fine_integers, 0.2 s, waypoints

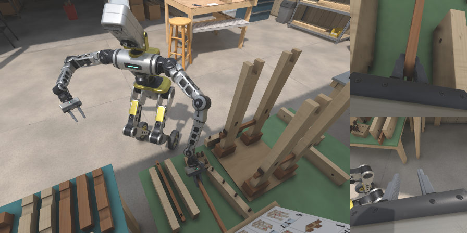R 419 -248 313, 32 66 -68, 91 -41 2, 39. L 474 546 68, 49 47 -74, 67 -74 -3, 19. Base. Camera 934 563 1077, -67 -24 -71, -33 94 -1
41898,-24787,31349,-21373,-13923,-9494,3875,47366,54614,6810,-25197,-9494,-9575,1863,0,0,0

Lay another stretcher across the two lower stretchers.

41880,-24767,31344,-21372,-13922,-9499,3875,44355,50046,19503,-26454,-3844,-10002,0,-1,-3,0
